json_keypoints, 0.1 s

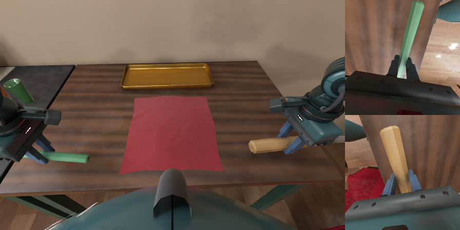R 347 -304 58, -1 0 -100, 99 12 -1, 31. L 314 325 56, -1 2 -100, -100 9 1, 19. Base. Head 0 48. Camera 108 0 435, 67 0 -74, 0 -100 0
{"right": {"points": [348.1, -304.4, 177.6, 322.1, -307.0, 57.8, 372.7, -301.0, 57.5]}, "left": {"points": [315.0, 322.6, 175.9, 294.9, 326.4, 56.0, 333.8, 323.0, 55.8]}, "base": [0.0, 0.0, 0.000], "head": [0.000, 0.837]}

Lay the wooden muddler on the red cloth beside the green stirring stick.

{"right": {"points": [351.1, -296.4, 177.6, 340.5, -297.2, 57.7, 360.3, -294.8, 57.6]}, "left": {"points": [318.0, 321.6, 175.9, 306.8, 324.6, 56.0, 327.8, 322.8, 55.8]}, "base": [-0.1, 0.0, 0.000]}
